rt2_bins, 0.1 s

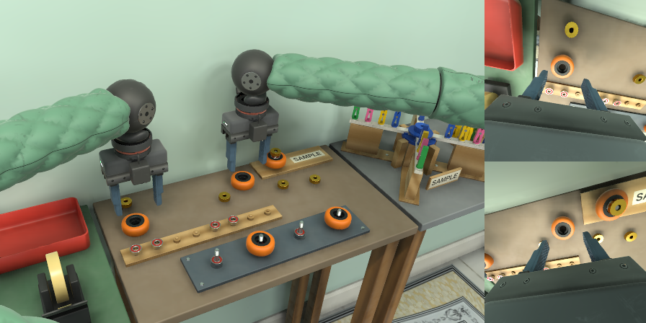R 768 248 69, -1 0 -100, 38 -93 -1, 66. L 632 469 69, 0 -1 -100, 37 -93 0, 66. Camera -79 365 667, 81 -10 -57, -9 -99 6

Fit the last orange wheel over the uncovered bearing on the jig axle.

0 129 128 123 127 128 128 101 129 129 123 128 128 128 102
